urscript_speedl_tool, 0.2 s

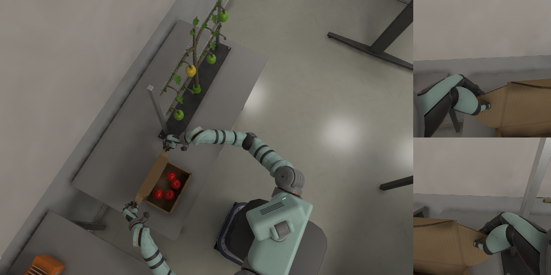R -190 1388 404, -47 72 -51, -74 -1 67, 0, tips 13 34 103, 17 43 105, 4 45 105. L -326 1389 138, 15 72 68, 98 0 -21, 0, tips 13 -35 104, 17 -44 105, 5 -46 106. Base. Camera 1576, 1 95 32, 100 -1 0

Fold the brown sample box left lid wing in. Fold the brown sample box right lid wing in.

speedl(in_tool([0.000, 0.000, 0.000, 0.00, 0.00, 0.00]), a=5) # right
rq_move(255) # right
set_thumb([0.000, 0.000, 0.000]) # right
set_index([0.000, 0.000, 0.000]) # right
set_middle([0.000, 0.000, 0.000]) # right
speedl(in_tool([0.000, 0.000, 0.000, 0.00, 0.00, 0.00]), a=5) # left
rq_move(255) # left
set_thumb([0.000, 0.000, 0.000]) # left
set_index([0.000, 0.000, 0.000]) # left
set_middle([0.000, 0.000, 0.000]) # left
set_base([0.000, 0.000, 0.00])
